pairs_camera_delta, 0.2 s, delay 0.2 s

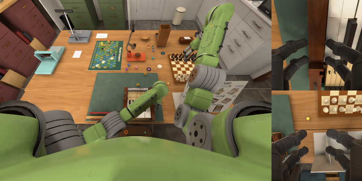R 375 -223 633, 0 45 89, 100 0 0, 34, tips 18 -25 147, 18 25 147, -18 25 147, -18 -25 147. L 134 107 731, -1 45 89, -100 -1 -1, 32, tips 19 24 147, 18 -24 146, -18 -23 146, -18 24 146. Base. Head 0 63. Camera 1568, 0 -45 -89

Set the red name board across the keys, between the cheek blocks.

R: position x=+0 y=+0 z=+0 grip=-1 index index_x=+0 index_y=+0 index_z=+0 middle middle_x=+0 middle_y=+0 middle_z=+0 ring ring_x=+0 ring_y=+0 ring_z=+0 | L: position x=+0 y=-13 z=-26 rotation rx=+0.1 ry=+0.1 rz=-0.1 grip=+1 thumb thumb_x=+0 thumb_y=+1 thumb_z=+0 index index_x=+0 index_y=+0 index_z=+1 middle middle_x=+0 middle_y=-1 middle_z=+0 ring ring_x=+0 ring_y=+1 ring_z=+0 | base forward=+0 left=+0 turn_left=+0.0 | head pan=+0.0 tilt=-0.2
